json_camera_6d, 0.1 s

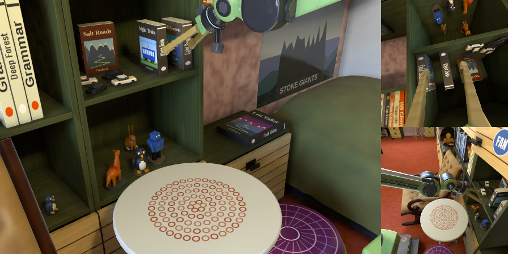R -32 -233 1072, -53 23 82, -76 30 -58, 81. Camera 1300, -1 -89 -45
{"arm": {"position": [-0.032, -0.233, 1.072], "rotation": [0.375, 0.927, -0.018, -0.762, 0.297, -0.576], "gripper": 0.081}}

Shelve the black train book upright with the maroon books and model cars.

{"arm": {"position": [-0.023, -0.231, 1.060], "rotation": [0.377, 0.926, -0.021, -0.762, 0.296, -0.576], "gripper": 0.096}}
